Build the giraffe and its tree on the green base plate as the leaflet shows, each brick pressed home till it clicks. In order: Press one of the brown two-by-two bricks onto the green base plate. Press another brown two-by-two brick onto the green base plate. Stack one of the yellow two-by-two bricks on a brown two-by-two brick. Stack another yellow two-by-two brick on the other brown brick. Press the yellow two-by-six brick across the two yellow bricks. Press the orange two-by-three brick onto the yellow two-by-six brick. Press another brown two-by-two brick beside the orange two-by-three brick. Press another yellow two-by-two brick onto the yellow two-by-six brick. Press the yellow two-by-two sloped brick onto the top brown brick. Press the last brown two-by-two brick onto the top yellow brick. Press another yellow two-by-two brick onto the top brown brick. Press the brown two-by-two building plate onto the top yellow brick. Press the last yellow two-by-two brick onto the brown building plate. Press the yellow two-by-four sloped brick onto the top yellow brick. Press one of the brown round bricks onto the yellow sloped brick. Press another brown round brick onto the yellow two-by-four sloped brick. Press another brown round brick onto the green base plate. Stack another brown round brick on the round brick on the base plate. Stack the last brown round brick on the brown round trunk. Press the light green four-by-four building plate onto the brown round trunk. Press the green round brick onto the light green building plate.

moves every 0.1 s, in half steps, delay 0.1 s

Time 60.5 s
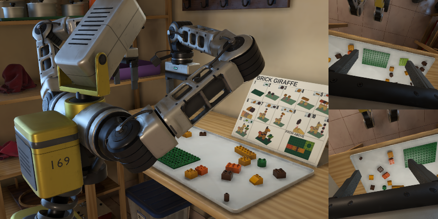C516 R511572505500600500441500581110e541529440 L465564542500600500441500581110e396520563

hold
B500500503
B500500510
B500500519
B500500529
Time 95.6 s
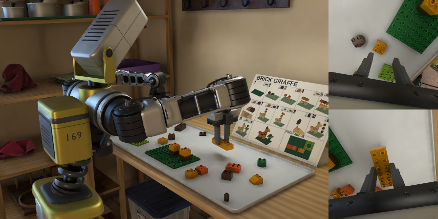C516 R546625562501600500588499548030e547558490 L487625605500600499444499417045e420572636

R404484495500490502500 L458506589502474500500
R404486495500492500500e490476514 L459510583502474500500
R408488495500492500500e485474522 L464512572500476500500
R414492494498492500500 L475518550500480502500
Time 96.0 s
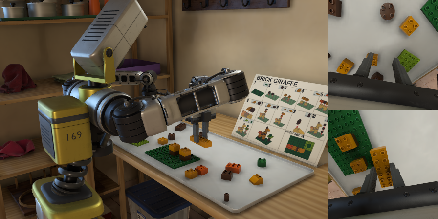C516 R523622561501600500584499555030e544553493 L478627625500600499463500407045e406572636

R425496496500492502500 L488522526500484502500
R449506497500492502500 L495516511502490500500
R471516498500494500500
R490514499
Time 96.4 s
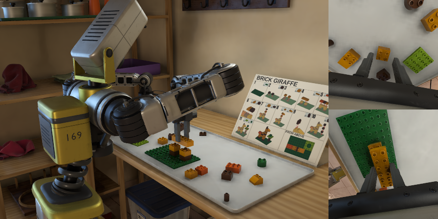C516 R511623560500600500581500559030e543552497 L476630629500600500471500404045e404573635

R498504500
hold
R500500500
hold
R498504500
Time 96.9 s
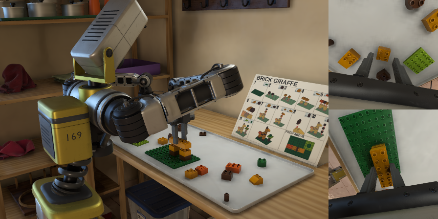C516 R511623560500600500581500559030e543552497 L476630629500600500471500404045e404573635

R498506500
R498508500
R500510500
R500520500
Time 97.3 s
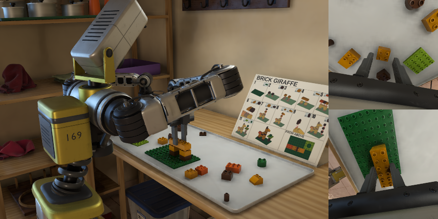C516 R510625560500600500581500559030e543553498 L476630629500600500471500404045e404573635

R500528500
R500528498
R500524498
hold
hold
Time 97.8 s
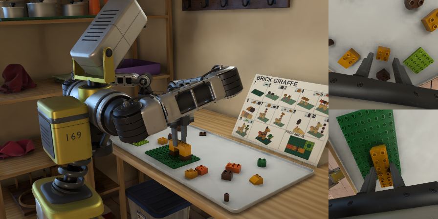C516 R510626560501600500581499559030e543554498 L476630629500600500471500404045e404573635

R500512500
R500504500500500500512
R500502500
hold
hold
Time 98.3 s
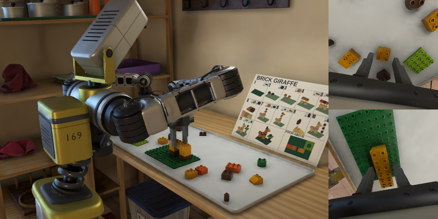C516 R510626560501600500581499559042e543554498 L476630629500600500471500404045e404573635

R502496500
R504478497
R511460492498498502500
R537464475498490502500 L500500500
R567480456500482500500
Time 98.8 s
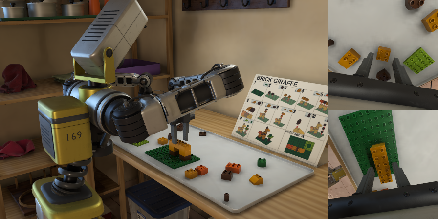C516 R512620559500600500580500561042e544552493 L476630629500600500471500404045e404573635

R580496448500478500500
R581506446500478500500
R579514446500478500500e515512431
R580516448500478500503
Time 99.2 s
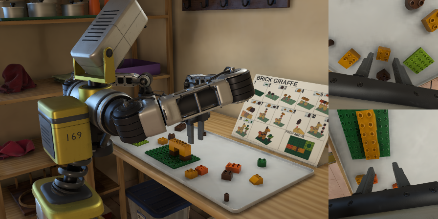C516 R529620547500600500569500573042e549554476 L476630629500600500471500404045e404573635

R580518450500478498500
R580524448498478498500
R572526451498478500500
R561526459500480500500
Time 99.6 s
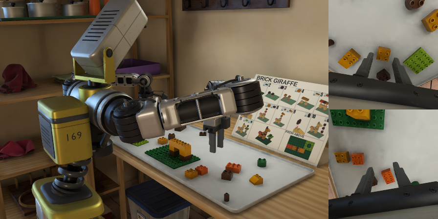C516 R548625535500600500554500584045e550559463 L476630629500600500471500404045e404573635

R539528474500482500500
R520526487500486498500
R509516495500492498500
hold
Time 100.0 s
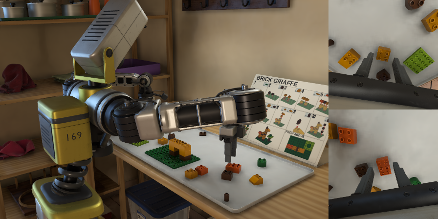C516 R554630531500600500545500589045e550562460 L476630629500600500471500404045e404573635

hold
hold
hold
R498514500
R498530500
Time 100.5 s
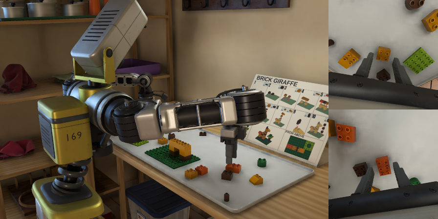C516 R554631531500600500545500589045e550562460 L476630629500600500471500404045e404573635

R500532500
R500524500
R500516500
R500510500500500500460
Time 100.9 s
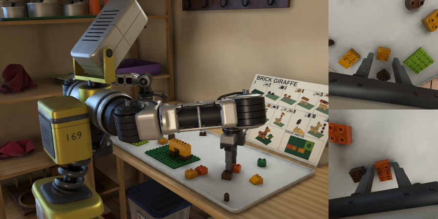C516 R554637531500600500545500589040e550565460 L476630629500600500471500404045e404573635

R500506500500500500460
R500504500500500500469
hold
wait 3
R494482503e498484502
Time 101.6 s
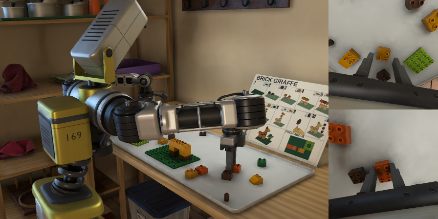C516 R554637531500600500545500590030e550565461 L476630629500600500471500404045e404573635

R483460510500502500500
R457448526500512500500
R431450540500522502500
R420456548500526500500
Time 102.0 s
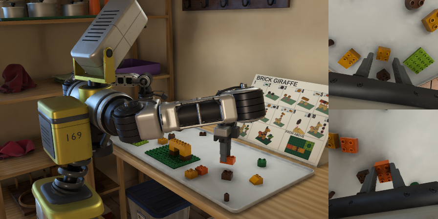C516 R543626537500600500554500584030e550559465 L476630629500600500471500404045e404573635

R416460548500526500500
R414464548500526502500e489468564
R414468548500528500500
R420474546500528500500
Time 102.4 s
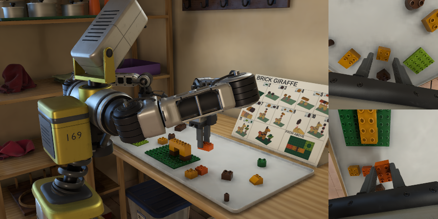C516 R527619547500600500569500573030e548553479 L476630629500600500471500404045e404573635

R429480540500526502500
R452498529502522502500
R474512516502518500500
R489512506
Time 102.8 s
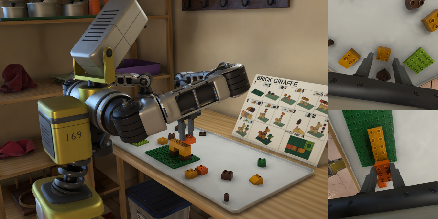C516 R515618553500600500580500559030e545551489 L476630629500600500471500404045e404573635

hold
hold
hold
R500504500
R500506502498500500500
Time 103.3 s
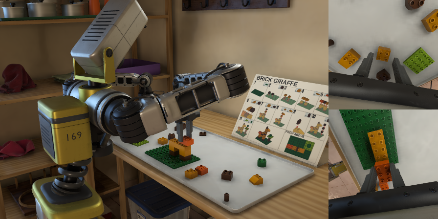C516 R515619554500600500580500559030e545551489 L476630629500600500471500404045e404573635

R500508502
R500510500
R500514498
R500520498
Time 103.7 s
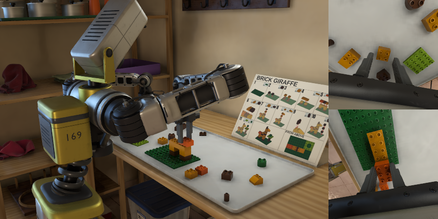C516 R515620554501600500580499559030e545552490 L476630629500600500471500404045e404573635

R500522498
hold
hold
R500508498
R500498498
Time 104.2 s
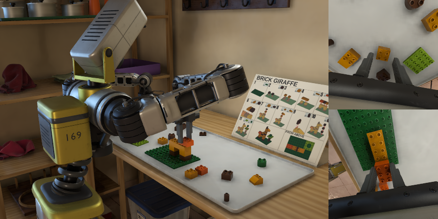C516 R515620554501600500580499559030e545552490 L476630629500600500471500404045e404573635

R500494498498500502500
hold
R500500500
hold
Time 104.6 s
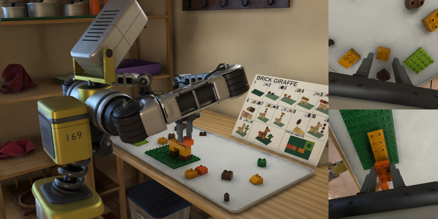C516 R515619554500600499580501559030e545552490 L476630629500600500471500404045e404573635

R500506500
R500508500
R500514500
R500520498
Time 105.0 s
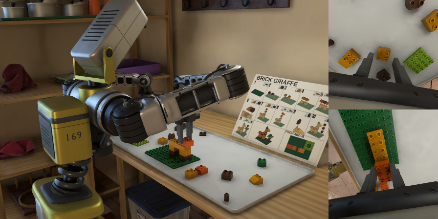C516 R515620554500600499581501559030e545552490 L476630629500600500471500404045e404573635

hold
R500514498498500502500
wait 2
R500508500
R500502500498500502512
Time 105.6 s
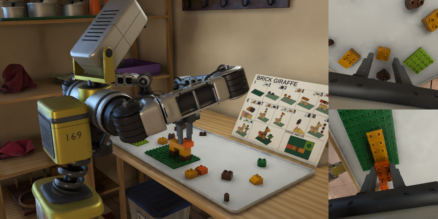C516 R515621554500600499581501559033e545552490 L476630629500600500471500404045e404573635

hold
hold
hold
R500496498
R505482495500500498500
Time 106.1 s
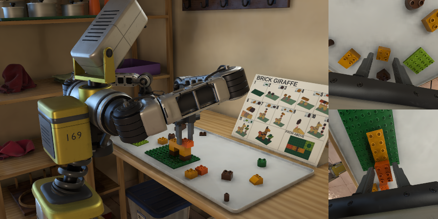C516 R515621554499600499581502559042e545553490 L476630629500600500471500404045e404573635

R512468486502500498500
R531474463502490498500e509484448
R552490442500480500500e515496423
R563502433500478500500
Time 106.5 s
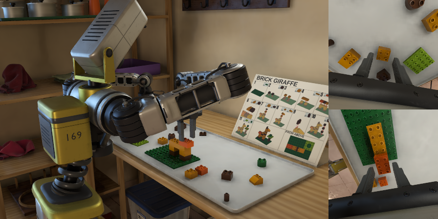C516 R520616548501600500577500563042e547550479 L476630629500600500471500404045e404573635

R563510431500476500500
R561516431500476500500
R561518433500476500503
R559522433498476500500
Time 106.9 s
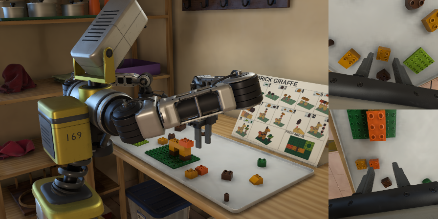C516 R533619533500600501565500576045e549555460 L476630629500600500471500404045e404573635

R560526435498478500500e492518430
R554530442500478500500
R544532451500476500500
R526536470498480498500
